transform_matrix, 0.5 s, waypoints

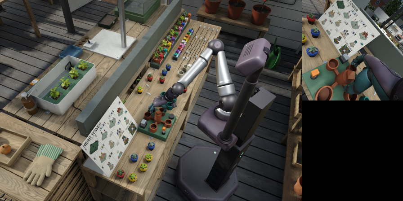R 380 287 164, 0 0 -100, 63 77 0, 70, tips 15 4 125, 24 89 126, 6 89 126, -10 40 63, -21 39 57. Base. Camera -344 1018 1461, 48 -44 -75, -65 -76 3
matrix: -0.773 0.634 -0.003 0.380 0.634 0.773 -0.002 0.287 0.001 -0.003 -1.000 0.164; gripper: 0.070; thumb: 0.015 0.004 0.125; index: 0.024 0.089 0.126; middle: 0.006 0.089 0.126; ring: -0.010 0.040 0.063; little: -0.021 0.039 0.057
base: 0.000 0.000 0.000

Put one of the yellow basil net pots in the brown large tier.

matrix: -0.900 0.436 -0.002 0.270 0.436 0.900 -0.001 0.448 0.002 -0.001 -1.000 0.154; gripper: 0.069; ring: -0.010 0.040 0.066; little: -0.021 0.039 0.059
